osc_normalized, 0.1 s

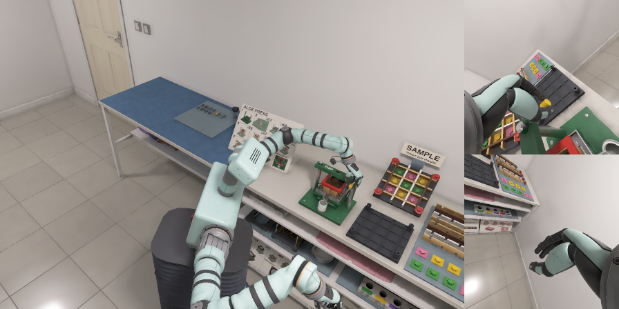R 459 -401 312, 0 0 -100, 100 8 0, 17, tips 13 24 105, 20 54 105, 5 54 105. L 629 271 221, -3 -6 -100, -88 48 0, 5, tips 14 -26 104, 14 -49 105, 5 -38 53. Base. Camera 253 -928 1240, -13 78 -61, 98 18 3

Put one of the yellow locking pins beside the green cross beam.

[0.000, 0.000, 0.000, 0.000, 0.000, 0.000, 0.56, 0.000, 0.000, 0.000, 0.000, 0.000, 0.000, 0.000, 0.000, 0.000, 0.006, 0.011, -0.007, 0.000, 0.000, 0.000, 1.00, 0.000, 0.000, 0.000, 0.000, 0.000, 0.000, 0.000, 0.000, 0.000, 0.000, 0.000, 0.000]
